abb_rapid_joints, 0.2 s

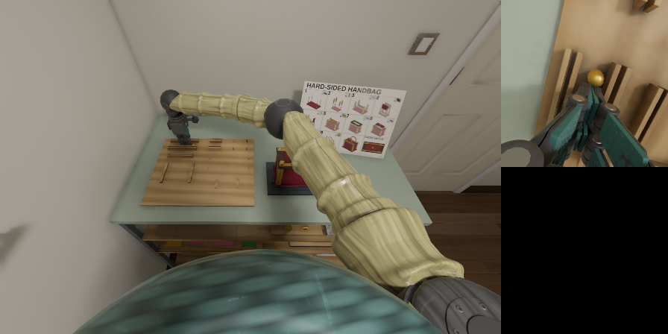R joints 82 1 83 55 87 79 -25, 886 172 29, 0 0 -100, -99 17 0, 0. Torso joints 704. Base. Head -10 51. Camera 125 -13 727, 62 -11 -78, -17 -99 0
MoveAbsJ [81.6,0.9,82.8,55.0,87.3,79.0,-25.2], vmax, fine, tool0;
g_MoveTo 0.0;
Set_torso [704.5];
Set_base [0.0,0.0,0.0];
Set_head [-9.9,50.9];

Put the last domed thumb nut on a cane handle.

MoveAbsJ [81.8,2.8,82.7,57.4,87.3,78.9,-24.8], vmax, fine, tool0;
g_MoveTo 0.5;
Set_base [0.1,0.1,0.0];
